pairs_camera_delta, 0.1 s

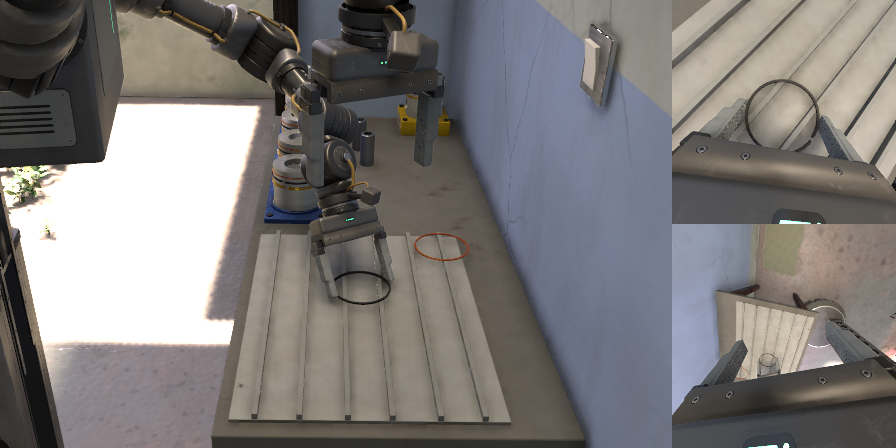R 35 -62 729, -2 88 47, -90 19 -39, 110. L 41 99 1252, 26 96 -5, -88 21 -43, 100. Base. Camera 700, 2 -88 -47

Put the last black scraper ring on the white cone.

R: position x=+0 y=+0 z=+0 | L: position x=+0 y=+0 z=-1 rotation rx=+0.0 ry=-0.1 rz=+0.0 grip=-1 | base forward=+0 left=+0 turn_left=+0.0
